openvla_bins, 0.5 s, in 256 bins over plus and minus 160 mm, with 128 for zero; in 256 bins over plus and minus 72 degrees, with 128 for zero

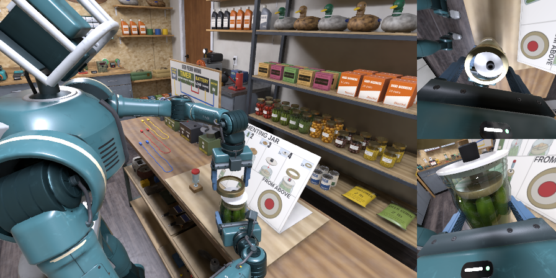R 79 251 778, -16 -27 95, 99 -7 15, 91. L 68 139 726, -1 89 45, 98 -8 17, 89. Camera 663, 1 -90 -44

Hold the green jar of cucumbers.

128 128 128 128 128 128 187 137 147 134 128 128 128 184
